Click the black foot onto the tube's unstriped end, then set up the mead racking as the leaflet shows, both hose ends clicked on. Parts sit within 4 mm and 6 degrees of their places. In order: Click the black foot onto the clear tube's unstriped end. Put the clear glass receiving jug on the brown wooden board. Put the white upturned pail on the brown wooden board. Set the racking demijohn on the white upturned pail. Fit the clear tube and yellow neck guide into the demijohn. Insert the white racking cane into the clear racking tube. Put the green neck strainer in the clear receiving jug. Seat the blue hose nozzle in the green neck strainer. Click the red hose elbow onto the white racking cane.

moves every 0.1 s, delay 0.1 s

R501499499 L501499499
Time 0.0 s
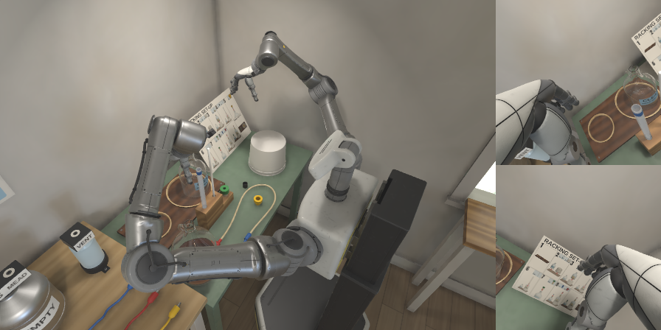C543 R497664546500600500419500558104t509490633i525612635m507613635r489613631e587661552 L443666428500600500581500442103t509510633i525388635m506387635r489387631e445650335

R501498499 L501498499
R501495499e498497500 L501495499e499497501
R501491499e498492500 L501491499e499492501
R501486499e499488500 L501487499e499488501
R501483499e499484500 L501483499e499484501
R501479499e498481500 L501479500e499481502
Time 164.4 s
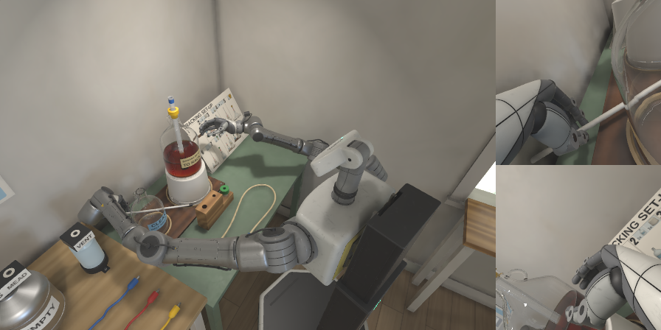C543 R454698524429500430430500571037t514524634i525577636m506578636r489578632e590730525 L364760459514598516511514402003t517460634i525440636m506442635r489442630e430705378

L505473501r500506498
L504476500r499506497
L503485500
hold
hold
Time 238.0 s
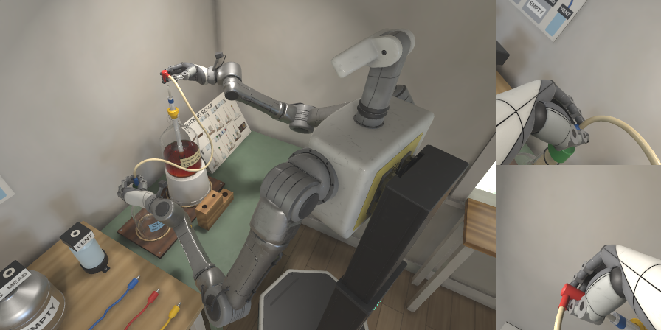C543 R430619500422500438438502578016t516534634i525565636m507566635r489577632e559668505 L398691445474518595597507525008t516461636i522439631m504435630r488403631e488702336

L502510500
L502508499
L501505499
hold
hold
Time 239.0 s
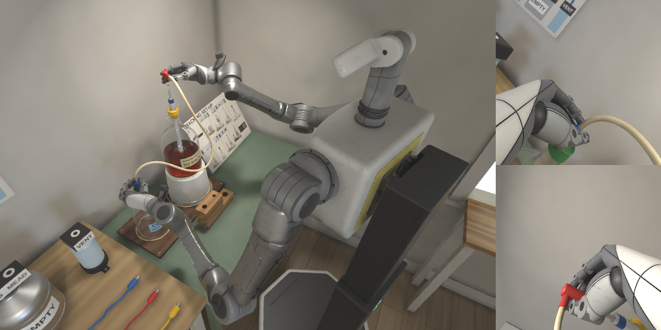C543 R430619500422500438438502578016t516534634i525565636m507566635r489577632e559668504 L398695445474518595597507525007t516461636i522439631m504435630r488403631e491704339

hold
L501500500t504482493i503493505m502499505r500523501
L501499500t498511498i503487506m502494506r500522501
Lt498517497i504483505m502489506r500516499
L502498499t496527498i501486501m503487502r500501499
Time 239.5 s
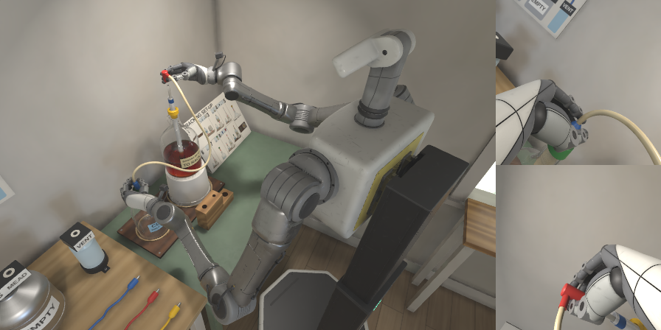C543 R430619500422500438438502578016t516534634i525565636m507566635r489577632e559668504 L398695445474518595597507525015t517462634i525430636m505430636r488423632e491704339

L502498499t496523497i500491499m502489500r500494499
L503498498500500501500t498509500i499494498m500493498r500492500
L504496491t500501502i499497499
L507496481500500500500t501496502
L510498472499499499500
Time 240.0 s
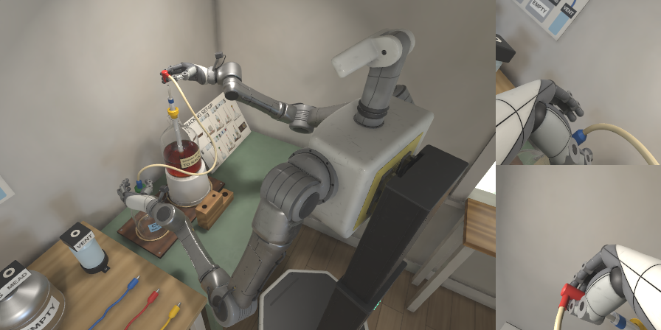C543 R430619500422500438438502578016t516534634i525565636m507566635r489577632e559668505 L398695442474518595597508525052t513485633i525417635m506417635r488416631e492704337

L513502470497497498500e509494472
L515513478495493496500t500499500e510497482
L515525488492489493500
L514530495491487492500
L514532497490486492500
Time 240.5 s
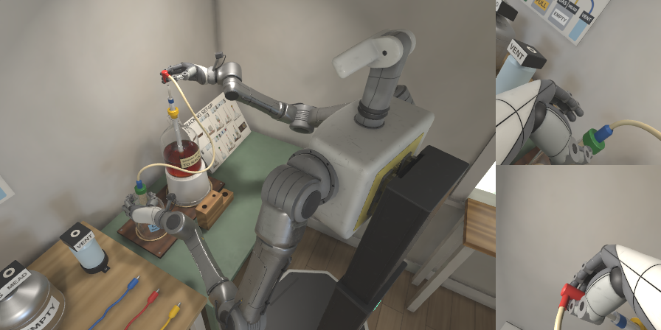C543 R430619499422500438438502578016t516534634i525565636m507566635r489577632e559668505 L404702430465529589593502536050t513482634i525416635m506416635r488416631e498703327

L515532497490486492500e514510518
L515532497490487492500e512509520
L514532497490487492500e512510523
L514532497489487491500e513510527
L514533498489487491500e512509529
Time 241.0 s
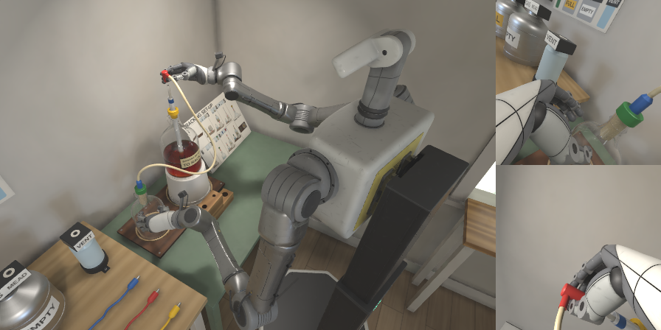C543 R430619499422500438438502578016t516534634i525565636m507566635r489577632e559668504 L411721427450549572582498558050t513482634i525417635m506416635r488416631e506708335

L514532498490486492500e511508530
L513532498490486492500e510507531
L512533499490487492500e501505527
L507535502491488492500e489502524
L502536505492490493500e487501526
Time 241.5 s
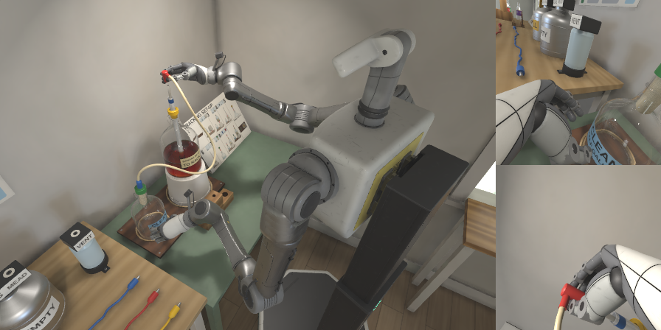C543 R430619500422500438438502578016t516534634i525565636m507566635r489577632e559668504 L417739425445568548565499576049t513482634i525417635m506416635r488416631e512711348

L496530509495494496500
L493521510
L495510506
hold
L501499500
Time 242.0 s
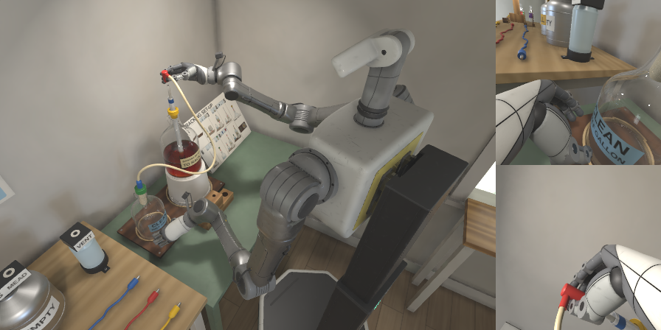C543 R430619500422500438438502578016t516534634i525565636m507566635r489577632e559668504 L414752428445573540559500581049t513482634i525417635m506416635r488416631e507712358

hold
L500499501
L497500505
L494501509
L494500510
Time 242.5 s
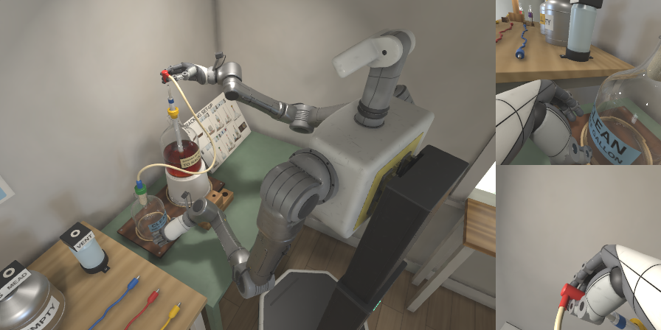C543 R430619500422500438438502578016t516534634i525565636m507566635r489577632e559668504 L413752430445573540559500581049t513482634i525417635m506416635r488416631e506711359

L495500507
L497499505500501500500
L498499503
L498498502
L498499502
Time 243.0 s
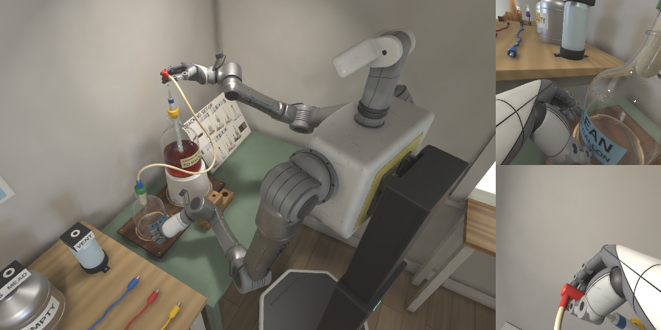C543 R430619499422500438438502578016t516534634i525565636m507566635r489577632e559668504 L411753433445573541560500580050t513482634i524416635m506416635r488416631e504711362

hold
Lt500499501
Li501501500
hold
L500499501
L499499501i500502500
L499498501
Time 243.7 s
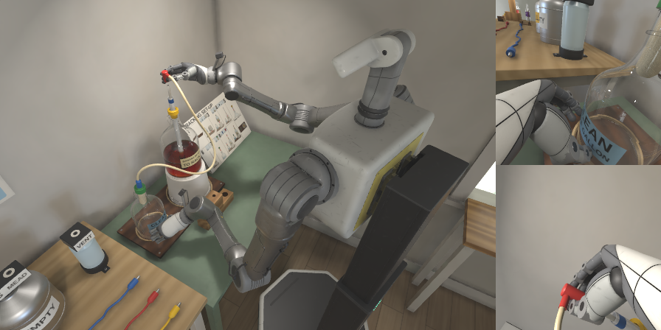C543 R430619500422500438438502578016t516534634i525565636m507566635r489577632e559668504 L410753433445573541560500580050t513482635i525415636m506416635r488416631e503711363

hold
L500499501
Lt500499499
hold
L502498499t501497499m500501500r500502500
L507494494t501495500i500501500m500505500r500505500
L514488487499503501500e506501483
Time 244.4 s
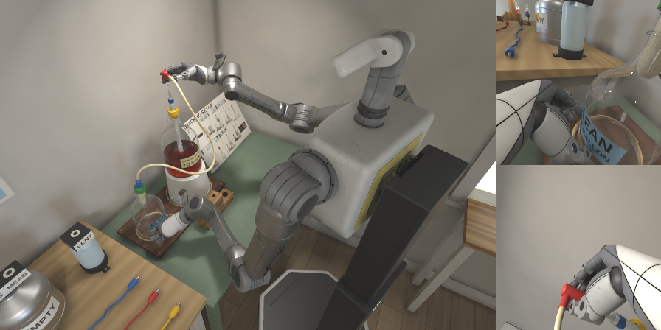C543 R430619500422500438438502578016t516534634i525565636m507566635r489577632e559668504 L410752433445573541560500580048t513481634i525416636m506417635r488417631e503711363

L517477485496508501500t501496500i500499500m500505500r500505500e505500471
L515466486494513502500t501497500m500505500r500505500
L511461490492516503500t500497500r500505500
L509461494492517503500t500497500m500505500r500505500
L507461495492517503500t500497500m500504500r500505500e485491471
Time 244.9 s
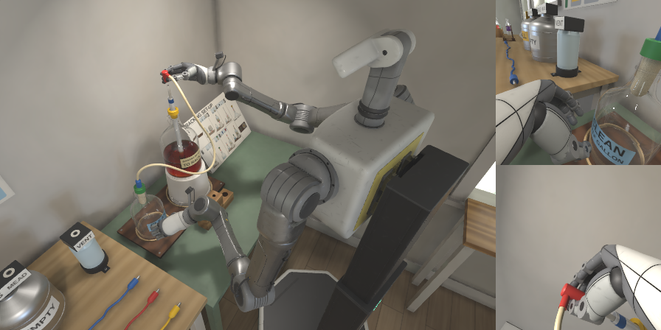C543 R430619499422500437438502578016t516534634i525565636m507566635r489577632e559668504 L417738427451576544574509566039t514476634i525416636m506425635r489425631e506710349

L507461496492517503500t500497500m500505500r500505500e481489471
L507461496492518503500t500497500m500505500r500505500e480488474
L507461497493517503500t500497500m500505500r500505500e479487476
L508462500493517502500t501497500m500505500r500505500e476486480
L508462502492517502500t501497500m500505500r500505500e473484483
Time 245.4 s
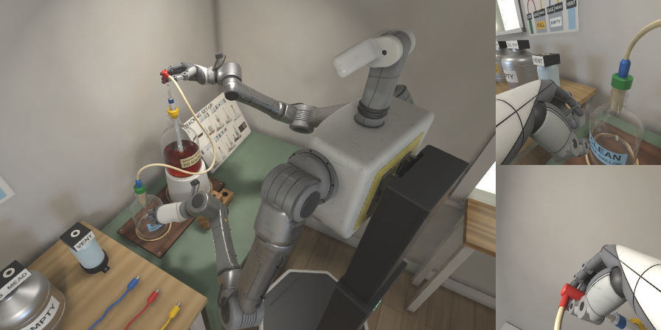C543 R430619500422500437437502578016t516534634i525565636m507566635r489577632e559668504 L421718425462580546590521538031t515471634i525416636m506433635r489433631e497705334

L507462505492517503500t501497500m500505500r500505500e470483487
L507462508493517502500t501497500m500505500r500505500e467482491
L507462510493518502500t500497500m500505500r500505500e465480495
L507462513492518502500t500497500m500505500r500505500e464479499
L507463516492517502500t500497500m500505500r500504500e462477505
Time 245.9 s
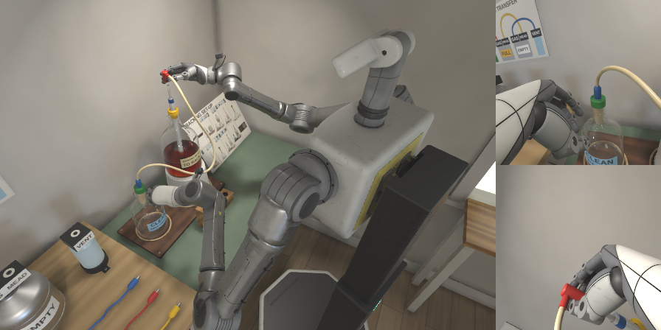C543 R430619500422500438438502578016t516534634i525565636m507566635r489577632e559668505 L425698429473585545596528505022t516467634i525416636m506441635r489441631e481696327

L507464519493517501500t501497500m500504500e461476509
L506464521493517501500t501497500e460475513
L506464524493518501500t501497500
L506465525493518501500t500497501
L505466525493517501500t500497501
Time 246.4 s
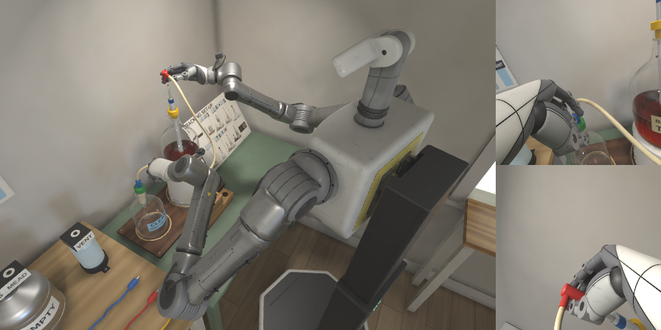C543 R430619500422500438438502578016t516534634i525565636m507566635r489577632e559668504 L428680440484591539591529470015t516462634i525416636m506445635r489444631e461683332

L504467523493517501500t501496500
L504467522493518501500t501494500
L503468520493518501500t501494500
L502468519493517500500t500498500i500501500r500495500
L501469518494517500500t502481492i499513498m500506497r500493500
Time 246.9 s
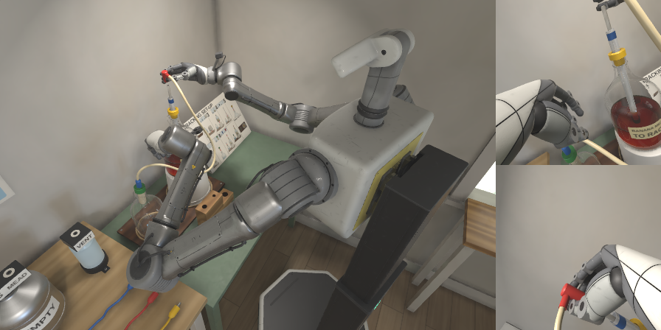C543 R430619500422500438438502578016t516534634i525565636m507566635r489577632e559668504 L429664452493595529576524440009t517456635i525416636m506445635r489444631e444667343

L500469517494517501500t500498500i500502500m500501500r500501500
L500470516494518501500t500501501i500502500
L499471515493518501500i501501501
L499471514493517501500
L498472514494517501500i500505500m500499500
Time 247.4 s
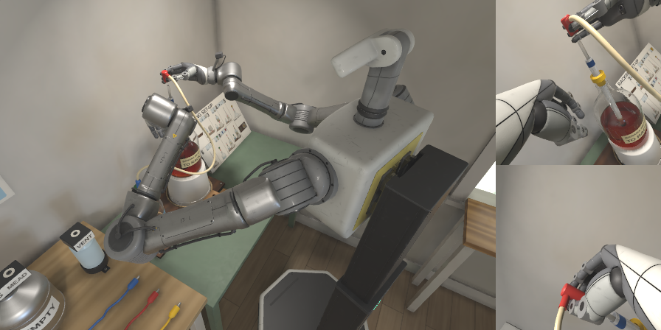C543 R430619500422500438438502578016t516534634i525565636m507566635r489577632e559668504 L429649460499599517552515416001t518452634i525423636m506446636r489444631e434649352

L499472513494517501500i500506500
L498472512494517501500i500506500
L498472512493517501500i500505500
L499473511494516501500i500506500
L499478509495513501500i500506500
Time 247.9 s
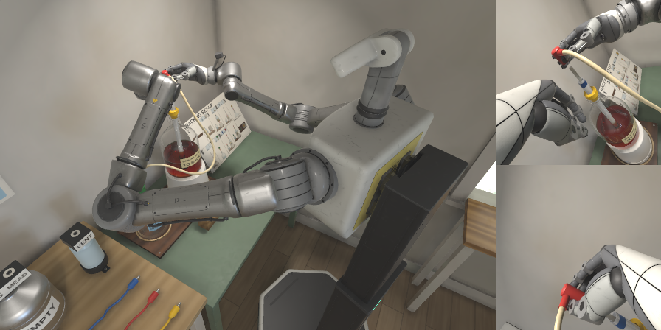C543 R430619500422500438438502578016t516534634i525565636m507566635r489577632e559668504 L427636466501600504523504403000t518452634i525431636m506445636r489444631e428634363

L500484506496510501500i500506500
L501491503i500506500
L502496500500502500500i500506500
Li500506500
Lt500495498i499505498m500502499
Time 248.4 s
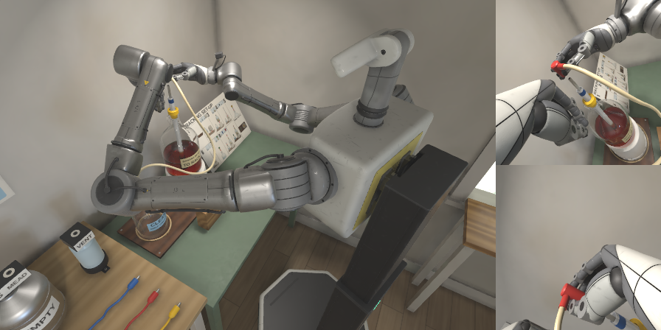C543 R430619500422500438438502578016t516534634i525565636m507566635r489577632e559668504 L427630468500600500510500401000t518453634i525440636m506445636r489444631e427627369

Lt500497499i499502499m500501499
Li499501499
Lt500497499i499502499
Lt500497499
R502500499 L502498500t500497499i500503499m500501500
R502503499498500501500 Lt500497499
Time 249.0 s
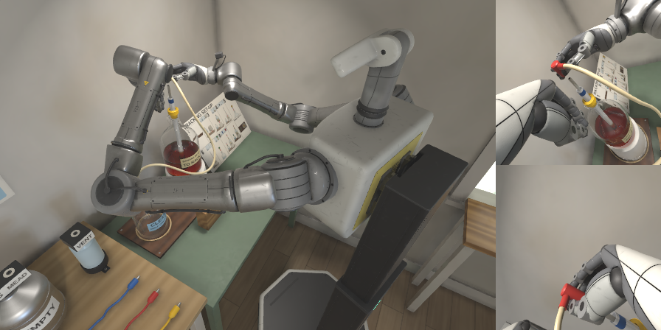C543 R430619500422500438438502578016t516534634i525565636m507566635r489577632e559668504 L427630468500600500510500401000t518452634i525441635m506445635r489444631e427627369

R503505500496500501500 Lt500497499
R503507500496500501500 Lt500497499
R503507500497500501500 Lt500497499
R502507500497500501500 Lt500497499
R502506500498500501500 Lt500497499
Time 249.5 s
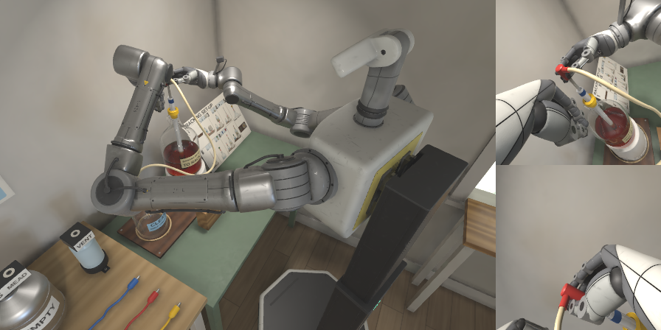C543 R430622500422495438437505578016t516534634i525565636m507566635r489577632e560671502 L427630468500600500510500401000t518452634i525441636m506445635r489444631e427627369

R502506499 Lt500497499
R502505499 Lt500497499
R502502500 Lt500497499
R502500500 Lt500497499
Lt500497499
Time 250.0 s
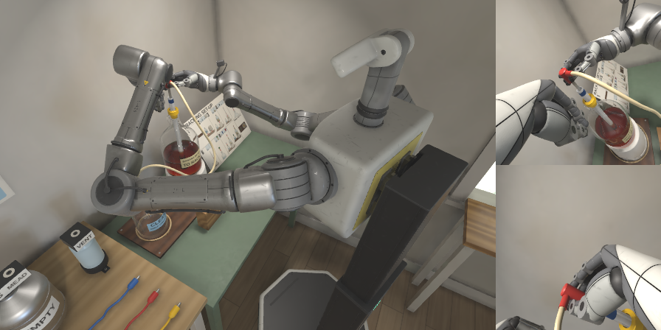C543 R430625500422494438437506578016t516534634i525565636m507566635r489577632e561674500 L427630468500600500510500401000t518452634i525441636m506445635r489444631e427627369

Lt500497499
Lt500497499
Lt500497499
Lt500497499
Lt500497499
Lt500497499
Lt500497499
Lt500497499
Lt500497499
Lt500497499
Lt500497499
Lt500497499
Lt500497499
Lt500497499
Lt500497499
Lt500497499
Lt500497499
Lt500497499
Lt500497499
Lt500497499
Lt500497499
Lt500497499
Lt500497499
Lt500497499
Lt500497499
Lt500497499
Lt500497499
Lt500497499
Lt500497499
Lt500497499
Lt500497499
Lt500497499
Lt500497499
Lt500497499
Lt500497499
Lt500497499
Lt500497499
Lt500497499
Lt500497499
Lt500497499
Lt500497499
Lt500497499
Lt500497499
Lt500497499
Lt500497499
Lt500497499
Lt500497499
Lt500497499
Lt500497499
Lt500497499
Lt500497499
Lt500497499
Lt500497499
Lt500497499
Lt500497499
Lt500497499
L502498500t500497499
R502501500 L502489504500498501500t500497499
R502503500 L502478509500496501500t500497499
R503504500 L503465515500495500500t500497499
R503504500 L504457521500493500500t500497499
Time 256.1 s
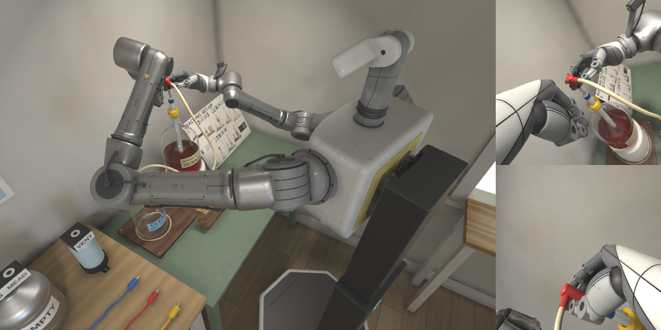C543 R430626500422494438437506578016t516534634i525565636m507566635r489577632e561674500 L427624470500600500514500401000t518452634i525441636m506445635r489444631e427625372

R502502500 L506460532500489501500t500497499
L507469541501486501500t500497499
L507483548501484501500t500497499
L507495550501484501500t500497499
L506510538500488501500t500497499
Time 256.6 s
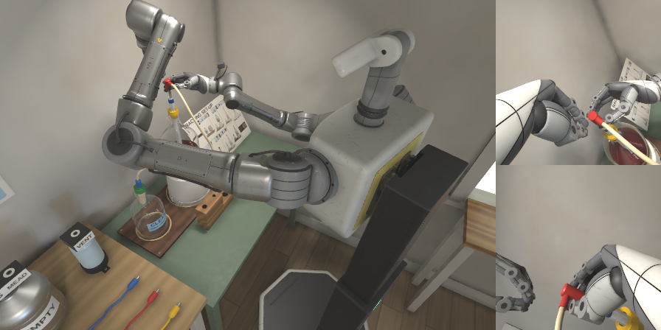C543 R430627500422494438437506578016t516534634i525565636m507566635r489577632e561675500 L429609490500600500536500407000t518452634i525441635m506445635r489444631e430611393

L504522520501493501500t500497499
L502523506t500497499
L501517500t500497499
L501512499t500497499
L502512500t501491497i498506498m500503499
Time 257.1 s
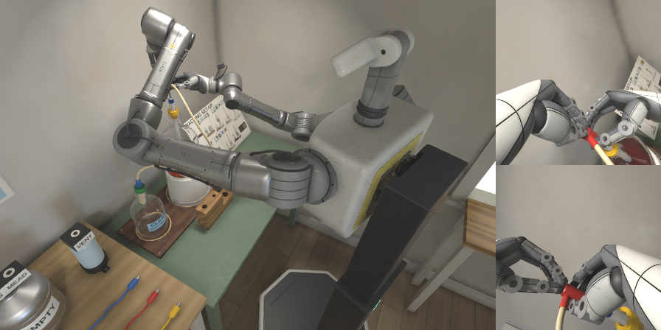C543 R430627500422494438437506578016t516534634i525565636m507567636r489577632e561675500 L430617498500600501544501410000t518452634i525441635m506445635r489444631e433615401

L501516501t503472486i496517493m500508496
L500519502t506456471i495526486m499514492
L499520501t507454470i495528485m499514492r500504500
Lt505460475i496525487m499511494
Lt504467480i495526487m500503499
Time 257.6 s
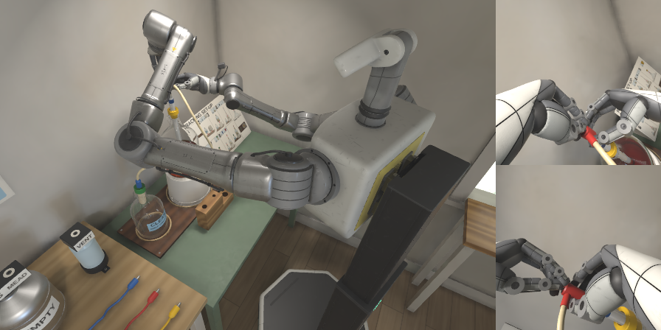C543 R431628500422494438438506578015t516536633i525567637m507568636r489577632e561675500 L430618498499600502544502410000t520443631i526438636m505457629r489446632e433617401

Lt501482490i495520491m500495503r500497500
L499514501t501484491i495520492
L499507501t501486492i496520492m500495502r500497500
L500497500t503473482i496529487m500501499
L501485491500503500500t504467476i494532484m500504497
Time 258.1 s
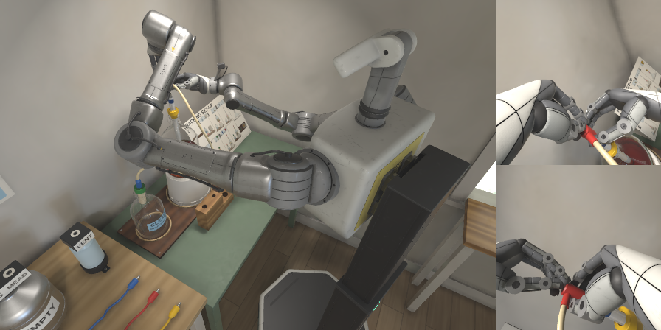C543 R430628500422494438437506578015t516536633i526567637m507568636r489577632e561675500 L430618499500600501544501410000t520443631i526437637m505454631r489445631e433617401

L501475480501506501500t505466475
L500478464500510501500t505466475i494532484m500503498
L498491455499513500500t504467475
R502494498 L495507454499515500500t505466475e489508458
R501489499 L494519458499514499500t505465474i492533483
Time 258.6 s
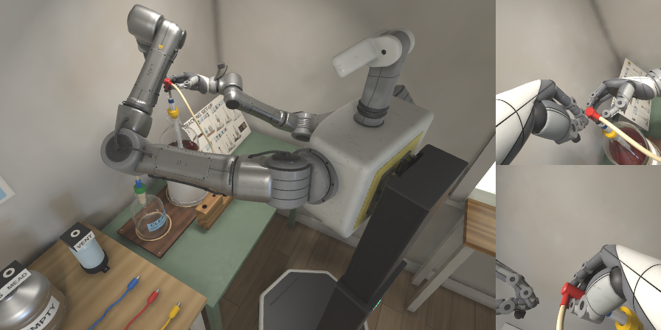C543 R430627500422494438437506578016t516536633i526567637m507568636r489577632e561675500 L429612483499600502529502404000t520441630i527437636m505458628r489445631e430614391

R501485500 L496530465499511499500t505465474
R502484501 L498537474499509499500t507469476i493532484
R503485501e497489509 L500533482498507499500t505477483i493526488m500498501
R503486500e499488510 L501524487499504500500t504483488i495522491m500496503
R502490500e499491507 L502513493499502500500t502490492i496518494m500495504
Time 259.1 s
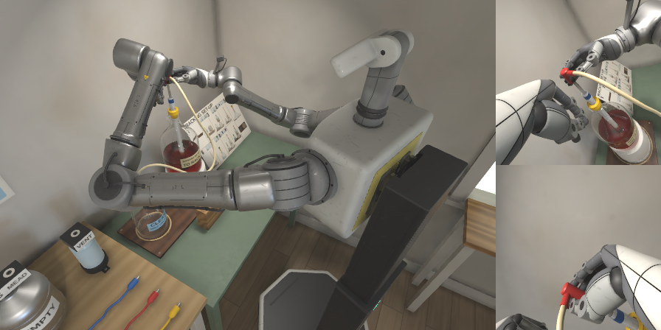C543 R430620500422494438438506578016t516536633i525567637m507568636r489577632e560671502 L426627469500600500512501401000t520441629i527437636m505457628r489445631e427624371

Lt501498497i495511497m501494504
R502499500 Lt498509502i495501500m501493503
L501499500t497514504i497500501m501493503
Lt498512503i498500501
hold
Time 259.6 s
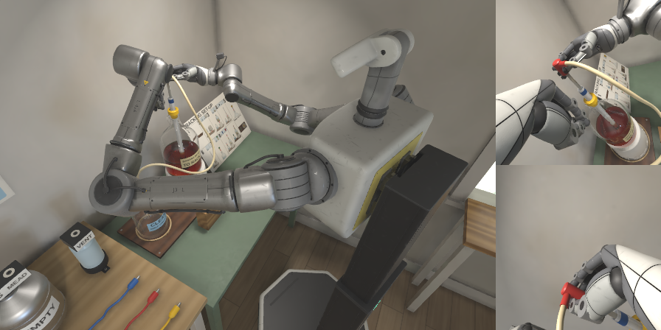C543 R430619500422494438437506578015t516536633i525567637m507568636r489577632e560669504 L426630468500600500511500401000t520446629i528439637m506450633r489445631e427626368

hold
R502505499
R503512500
R503516500
R503515500
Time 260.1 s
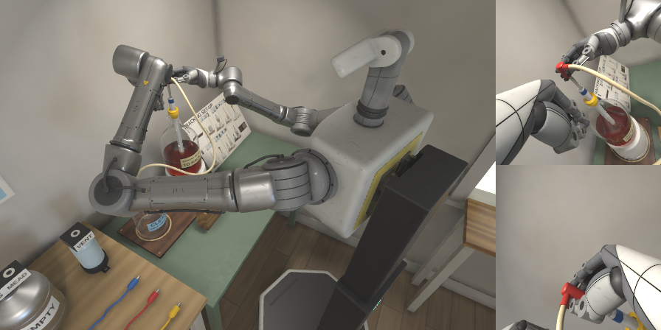C543 R430622500422494438438506578015t516536633i525567637m507568636r489577632e560671503 L426630467500600500511500401000t519450629i527440637m506449633r489445631e427626368

R502512500 Li499501500
R502509500
R502504500 Li499502499
hold
hold
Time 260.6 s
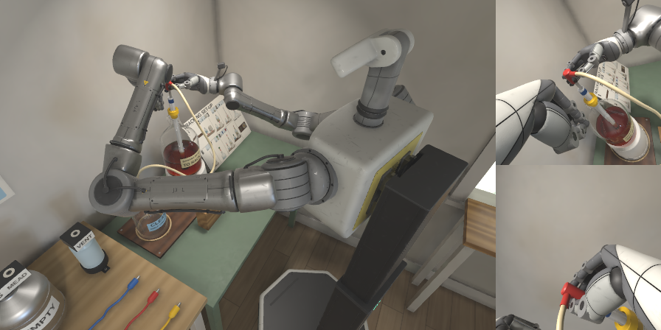C543 R430627500422494438437506578015t516536633i525567637m507568636r489577632e562674501 L426630467500600500511500401000t519450629i526441637m506449633r489445631e427626368

R502499499t502510497i499493498m500495498r500504500 L502497494t499506502i500499500m500495502r500498500
Rt500499500i500499500m500499500r500499500 L501494489t497517503i502489502m500486503r500488501
R502499499i500501500m500501500r500499500 L500493486t495529502i502481501m500473503r500480501
Rr500499500 L501493486t495527501i500480500m500482500r500478500
Rt500501500i500501500m500501500r500502500 L501493487t497517500i498487498m500484499
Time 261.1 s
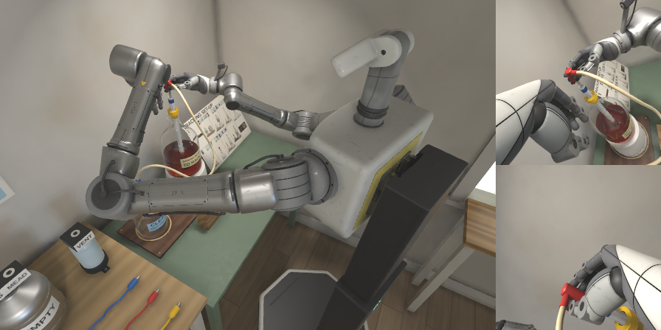C543 R430628500422494438437506578019t516533634i526568637m507569636r489577632e562674501 L426628463500600500511500401027t515471632i528427638m506429637r488429632e427625365

R503500501t500499500i500501500m500501500r500503500 L500493487t499506501m500493499r500492499
R508501505t499496499i499505499m500505499r500505500 L501493487i499499499
R516501511t498490500i499509499m500507499r500507499 L501493488t500499501r500499500
R525500518t498488500i499511498m500509499r500508499 L502495492i499500500
R532499524t498487501i500511499m500510500r500509499 Lt500499501
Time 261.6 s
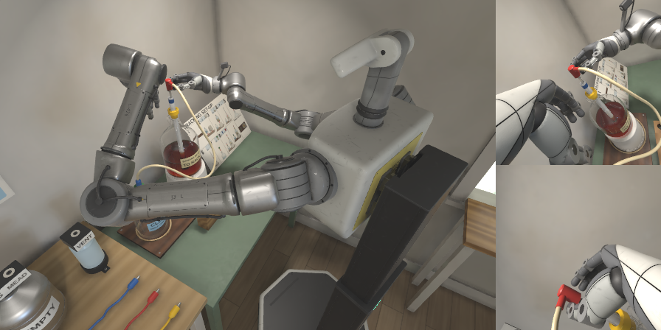C543 R434628503422494438438506578032t515527633i525575636m507575635r489584632e565675503 L425625456500600500511500401046t513482633i526418636m506419635r488418631e427623359

R537497528t498488500i500510500m500510500r500509500e535493527
R538497529t499493500r500506500e538490529 Li500501499
R533497525t500497500i500503500r500502500 Lt500499500i500501499
R526497519t500501500r500499500
R515498510t500501500r500497500
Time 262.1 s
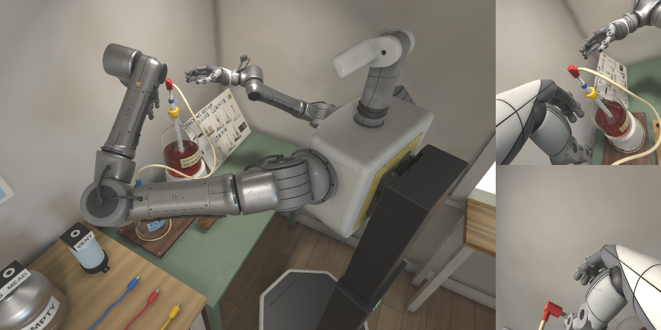C543 R452627517422494438438506578056t513514634i525587636m507587635r489594631e583673515 L426625456500600500511500401045t513481634i525419635m506419635r488418631e427623358

Rr500497500
Rr500497500
Rr500497500
Rr500497500
R503499500
hold
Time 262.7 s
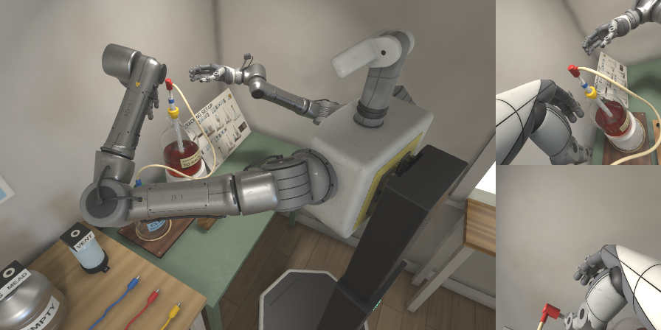C543 R454627518422494438437506578056t513515634i525587635m507587635r489589632e587671517 L425625456500600500511500401045t514480634i525419635m506419635r488418631e427623358

hold
hold
hold
hold
L502499500
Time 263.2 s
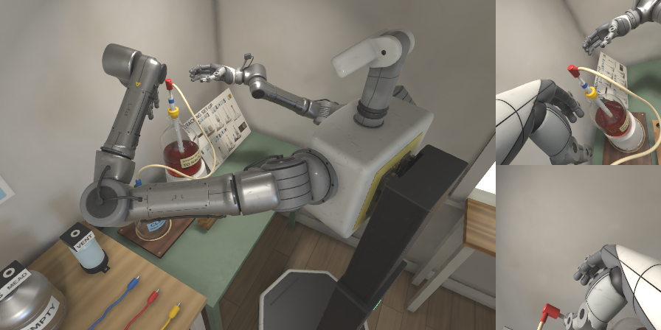C543 R454627519422494438437506578056t513515634i525587635m507587635r489588632e587671517 L425625456500600500511500401045t514480634i525419635m506419635r488418631e427623358

hold
hold
hold
